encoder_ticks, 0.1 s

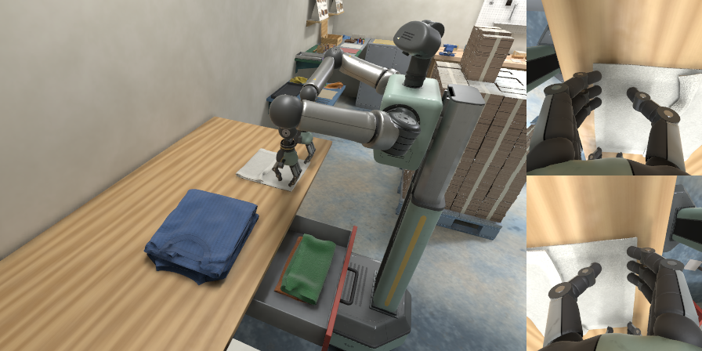R joints 105 22 -114 114 -68 7 2, 437 -79 898, -4 0 -100, -100 2 4, 38, tips 0 -29 145, 23 27 147, 0 27 147, -23 27 147. L joints 105 30 -115 116 -70 6 -8, 441 130 896, -5 0 -100, 100 -3 -5, 37, tips 0 28 145, 23 -27 146, 0 -27 146, -23 -26 146. Torso joints 725. Base. Camera 128 1176 1635, 31 -77 -55, -92 -39 3
3243,2295,747,3347,1279,2132,2069,38,0,-29,145,23,27,147,0,27,147,-23,27,147,3237,2387,743,3367,1257,2121,1959,37,0,28,145,23,-27,146,0,-27,146,-23,-26,146,725,0,0,2048

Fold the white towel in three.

3233,2293,742,3346,1284,2120,2070,37,0,-29,145,23,27,147,0,27,147,-23,27,147,3229,2379,736,3363,1266,2112,1961,37,0,29,144,23,-27,146,0,-27,146,-23,-26,146,724,0,0,2048
